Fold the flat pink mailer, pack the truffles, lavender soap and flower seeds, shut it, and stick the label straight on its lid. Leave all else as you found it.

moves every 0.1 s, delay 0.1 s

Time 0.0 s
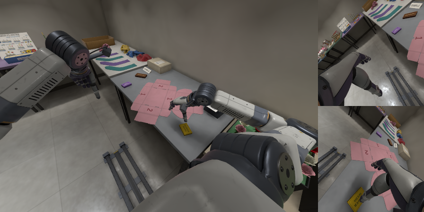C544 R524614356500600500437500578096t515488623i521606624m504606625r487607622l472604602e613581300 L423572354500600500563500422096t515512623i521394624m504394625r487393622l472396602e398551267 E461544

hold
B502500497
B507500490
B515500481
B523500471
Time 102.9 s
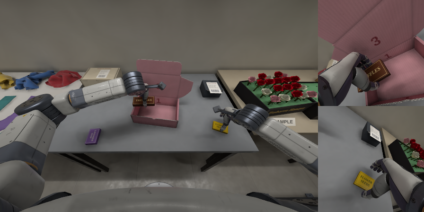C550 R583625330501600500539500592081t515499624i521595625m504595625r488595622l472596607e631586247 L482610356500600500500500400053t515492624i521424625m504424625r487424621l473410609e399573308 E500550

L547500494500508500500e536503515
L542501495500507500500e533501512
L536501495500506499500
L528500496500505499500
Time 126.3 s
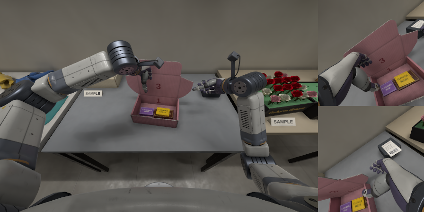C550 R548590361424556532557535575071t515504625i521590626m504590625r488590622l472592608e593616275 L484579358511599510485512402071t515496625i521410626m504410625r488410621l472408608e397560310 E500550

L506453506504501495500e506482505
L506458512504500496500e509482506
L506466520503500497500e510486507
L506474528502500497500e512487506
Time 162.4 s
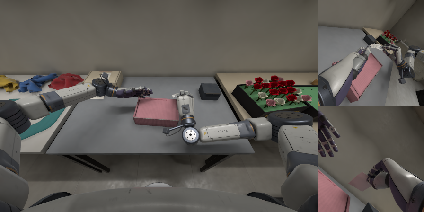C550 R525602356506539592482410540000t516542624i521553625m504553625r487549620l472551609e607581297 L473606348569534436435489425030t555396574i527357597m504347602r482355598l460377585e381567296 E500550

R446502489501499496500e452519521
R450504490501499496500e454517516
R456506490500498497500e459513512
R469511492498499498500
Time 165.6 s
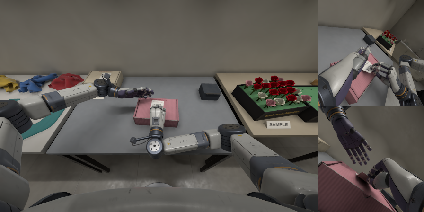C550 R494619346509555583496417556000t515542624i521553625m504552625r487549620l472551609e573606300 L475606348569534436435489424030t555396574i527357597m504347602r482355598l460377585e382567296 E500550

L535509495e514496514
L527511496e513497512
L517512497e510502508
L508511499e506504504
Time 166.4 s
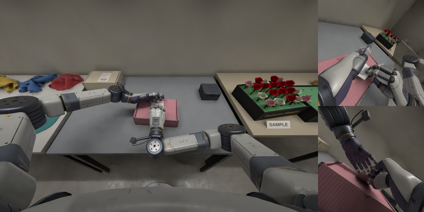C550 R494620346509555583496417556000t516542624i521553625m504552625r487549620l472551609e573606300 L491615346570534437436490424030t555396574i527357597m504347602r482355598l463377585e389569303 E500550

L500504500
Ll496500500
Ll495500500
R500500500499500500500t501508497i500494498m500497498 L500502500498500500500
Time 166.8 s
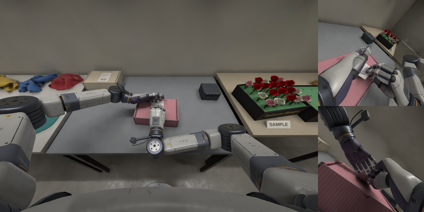C550 R494619346509555583496417556000t516542624i521553625m504552625r487549620l472551609e573606300 L491615346570535437436490424030t555396574i527357597m504347602r482355598l465377585e389568303 E500550

R500499501497500500500t500503499i500498499m500499499 Ll494500500
R500498503493500501500t500499500i500501500m500501500r500501500l500501500 Ll494500499
R500498505488500501500t500497500i500503500m500503500r500504500l500504500 Ll493500499
R500498506484500501500t500495500i500505500m500505500r500506500l500506500 Ll493500499
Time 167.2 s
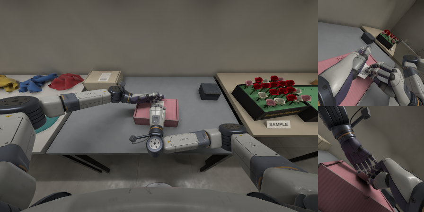C550 R493619347509561578497421562000t516541624i521554625m504553625r487549620l472551609e573605300 L491615346570535438436490423030t555396574i527357597m504347602r482355598l464377586e389569303 E500550

R500498506482500502500t500491500i500508500m500509500r500509500l501509500e502494504 Ll492500498
R500499506480500502500t500490500i500506500r500510501l500510500 Ll491500498
R501499506480500502500t500491501i500504501m500505501 Ll491500498
R500500505480500502500t499494501l500505500 Ll490500497
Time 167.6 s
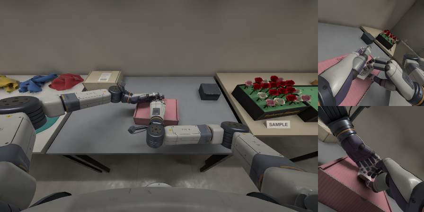C550 R493619348507578562499438579013t516533624i521561625m504561625r487558620l473560609e574604302 L491615346570535438436491423030t555396574i527357597m504347602r482355598l463378586e389569303 E500550

R500501505481500501500t499496500l500502500
R500501504482500501500t499498500r500501500e497495505 Ll490500496
R500501500486500501500t499500500 Ll490500496
R500500497491500501500t499501500 Ll490500496
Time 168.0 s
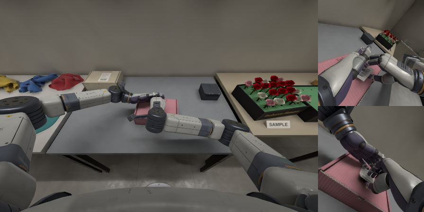C550 R493620349505594535500465594021t515527624i521562626m504563625r487562621l473565609e573602303 L491615346570535438436491424030t555396574i527357597m504347602r482355598l462378586e389569303 E500550

R500497497t499502500 Ll490499495
R500493496t499501500 Ll490499494
R500485496 Ll489498493
R501480497502500500500t500502500 Ll490498492
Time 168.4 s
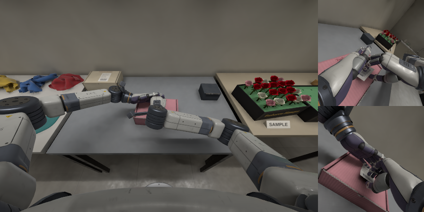C550 R493618347504595530500470596018t515530624i521562626m504563625r487563621l473565609e572602304 L491615346570535438436492424030t555396574i527357597m504347602r482355598l461377586e389569303 E500550

R508478500504500500500 Ll490497491
R519480503505500501500e518490502 Ll490497491
R534486508506500502500e536490495 Ll490499494
R545491511507499502500e550492485
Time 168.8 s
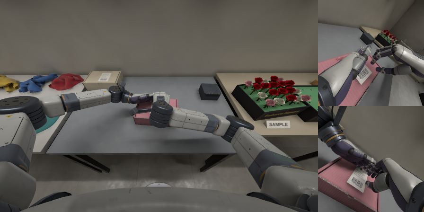C550 R499609347503593535500465593016t515531624i521562626m504563625r487563621l473565609e575599305 L492614346570535437436492424030t555396574i527357597m504347602r482355598l460375580e389569303 E500550

R550495513508499502500e557492476 Ll491500498
R552496513509499503500e558489470
R551496512509500503500e556487467 Ll491500499
R553496512509500504500e555484461 Ll491501499
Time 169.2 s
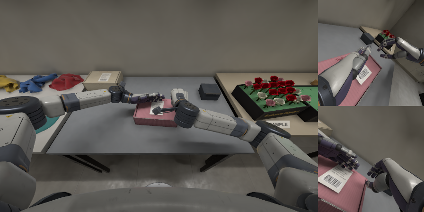C550 R520606352499588547501453588016t515531624i521562626m504563625r487563621l473565609e598595296 L491615346570535437436492424030t555396574i527357597m504347602r482355598l460375580e389569303 E500550

R553498509511499505500e553482454 Ll491501500
R554499506514499505500e550479448 Ll491501500
R553499504516499505500e543477446 Ll491501500
R553500504516499506500e536475447 Ll491501500
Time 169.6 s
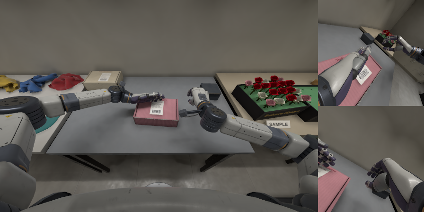C550 R543604356493578562504438578016t515531624i521562626m504563626r487563621l473565609e620587277 L491614346570535438436492424030t555396574i527357597m504347602r482355598l459375581e389569303 E500550

R546501503514499505500e526477457 Ll491502501
R536502502511499504500
R518501502506499502500 Ll491503502
R506501502
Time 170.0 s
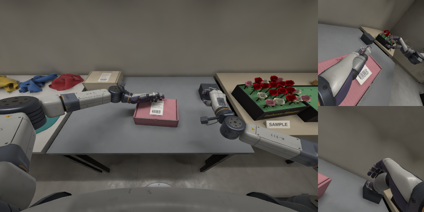C550 R560604357487564575507425566016t515531624i521562626m504563626r487563621l473565609e632577259 L491615346570535438436492423030t555396574i527357597m504347602r482355598l459375582e389569303 E500550

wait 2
Ll491503501
hold
Ll491503502
R499501502 Ll491503501
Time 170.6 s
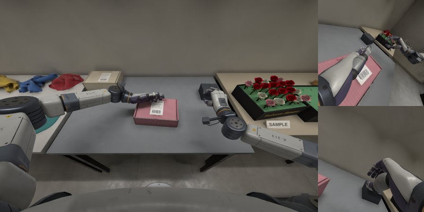C550 R561603357487564576507424565016t515531624i521562626m504563626r487563621l473565609e633577258 L491615346570535438436492423030t555396574i527357597m504347602r482355598l459376583e389569303 E500550

Ll491503502
hold
Ll491504502
Ll492504502
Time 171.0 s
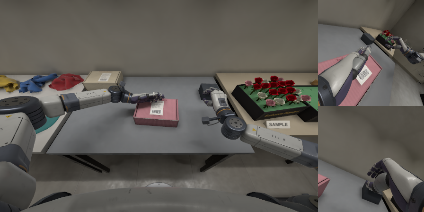C550 R561603357487564576507424565016t515531624i521562626m504563626r487563621l473565609e632577258 L491615346570535438436492423030t555396574i527357597m504347602r482355598l460376584e389569303 E500550

Rt500488500i500512500m500511500r500512500l500511500 L499501499
Rt500476500i500524500m501519500r500522501l498522500 L499494497
Rt500466500i500533500m500533500r500531501l498529497 L498490490
Rt500472500i500525500m500527500l499522496 L498491478l494503502e488486493
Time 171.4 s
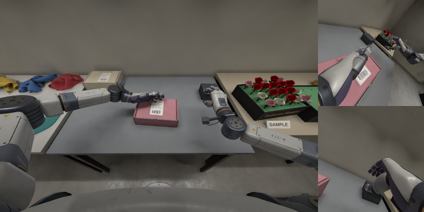C550 R561604357487564576507424565046t515516625i521579626m504576626r487578622l471581610e632577257 L491613345570535437436491424030t555396574i527357597m504347602r482355598l454378585e388568302 E500550

Rt500482499i500515499m500520499r500517499l502512496 L497498474l501501501e487489491
Ri500507499m500508499r500509499l502505498 L498508478l505498500
Rl501503499 L499514487l508497499
Rl500503499 L500514494
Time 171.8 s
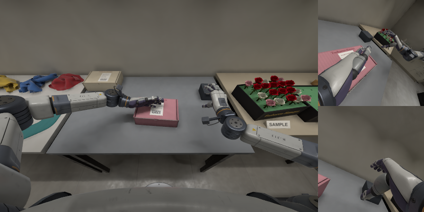C550 R561603357487564576507424565092t515493624i521599626m504600625r487599622l472598606e632577258 L490612337570534437437489423030t555396574i527357597m504347602r482355598l454379586e384564299 E500550

Rl500502499 L500511498l503502502
Ll499501501
L500499499l498504504
L500490498l497500499
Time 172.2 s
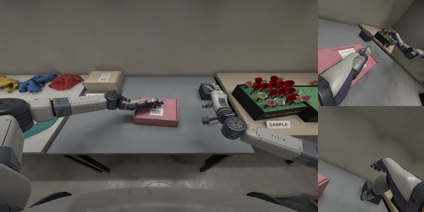C550 R561603357487564576507424565094t515492624i521601625m504601625r487601622l472600605e633577258 L490616335570535438437491423030t555396574i527357597m504347602r482355598l465377586e383566298 E500550

L500486492l496499498
L499489481l496497495e491487494
L498498476l497498496e491490493
L498508481
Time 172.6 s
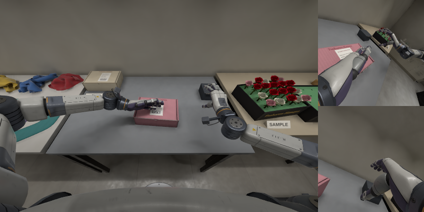C550 R561603357487564576507424565094t515492624i521601625m504601625r487601622l472600605e632577257 L490611331570534437436489424030t555396574i527357597m504347602r482355598l461379588e381562297 E500550

L499513489l500498497
L499513495
L500509499
Ll497498497
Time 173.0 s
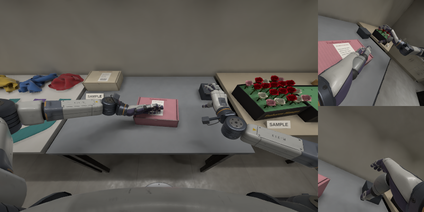C550 R561603357487564576507424565094t515492624i521601625m504601625r487601622l472600605e633577257 L489615325570534437436489423030t555396574i527357597m504347602r482355598l463379588e379563295 E500550

L501501500l496498497
L501495501l495498496
L499488501499500500500l494498496
L495482502500498501500l494498496
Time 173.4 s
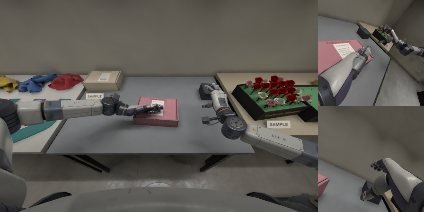C550 R561603357487564576507424565094t515492624i521601625m504601625r487601622l472600605e632577257 L489615325570534438437490423030t555396574i527357597m504347602r482355598l463378587e379563295 E500550

L487479505501493502500l498501500
L477480509502488504500l500501500e482474481
R500500500 L469482512503484505500l502500500e478471474
L464482514504480506500l501497496e479469468
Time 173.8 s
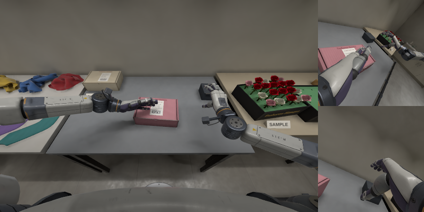C550 R561603357487564576507424565094t515492624i521601625m504601625r487601622l472600605e632577257 L482606329576539448448489415030t555396574i527357597m504347602r482355598l460381590e374555290 E500550

L462484514505479507500e480468466
L462483515505478507500e484468467
L466485514504481506500e489472472
L472488511503485505500
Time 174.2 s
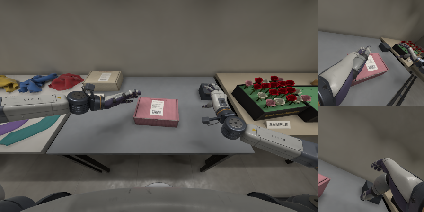C550 R561604357487564576507424565094t515492624i521601625m504601625r487601622l472600605e633577257 L468600335583548473474491404030t555396574i527357597m504347602r482355598l461380589e366542276 E500550

L482493507502490504500
L492497504501495502500
hold
hold
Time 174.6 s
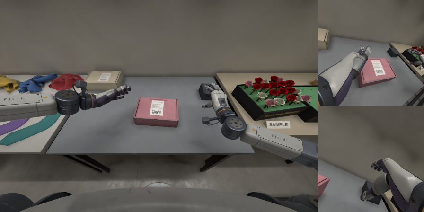C550 R561604357487564576507424565094t515492624i521601625m504601625r487601622l472600605e632577257 L460597339584553489491494401030t555396574i527357597m504347602r482355598l461380588e364535269 E500550

hold
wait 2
R500499499
hold
hold
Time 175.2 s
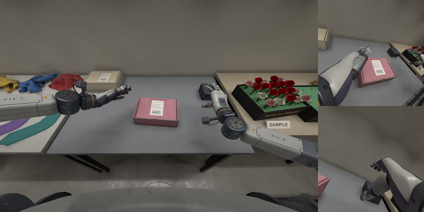C550 R561604357487564576507424565094t515492624i521601625m504601625r487601622l472600605e632577257 L460597339584553489491493401030t555396574i527357597m504347602r482355598l461379588e364535269 E500550

hold
hold
hold
hold
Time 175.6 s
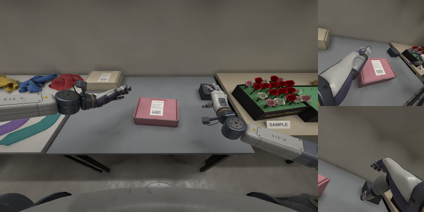C550 R561603357487564576507424565094t515492624i521601625m504601625r487601622l472600605e633577257 L460597339584553489491493401030t555396574i527357597m504347602r482355598l461379588e364535269 E500550

hold
hold
hold
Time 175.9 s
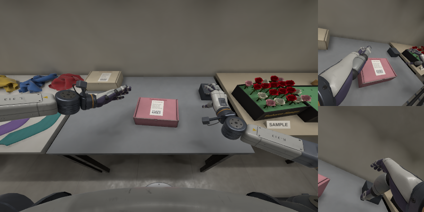C550 R561603357487564576507424565094t515492624i521601625m504601625r487601622l472600605e633577257 L460597339584553489491493401030t555396574i527357597m504347602r482355598l461379588e364536269 E500550

hold
hold
hold
hold
hold
hold
hold
hold
hold
hold
hold
hold
hold
hold
hold
hold
hold
hold
Ll500501500
hold
hold
Ll499496495
hold
Ll499496495
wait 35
Ll500501500
hold
hold
Ll499496495
hold
hold
hold
hold
hold
hold
hold
hold
hold
hold
hold
hold
hold
hold
hold
hold
hold
hold
hold
hold
hold
hold
Ll500501500
hold
hold
Ll499496495
hold
hold
hold
hold
hold
hold
hold
hold
hold
hold
hold
hold
hold
hold
hold
hold
hold
hold
hold
hold
hold
hold
hold
Ll500501500
hold
hold
Ll499496495
hold
hold
hold
hold
hold
hold
hold
hold
hold
hold
hold
hold
hold
hold
hold
hold
hold
hold
hold
hold
hold
hold
hold
hold
hold
Ll500501500
done
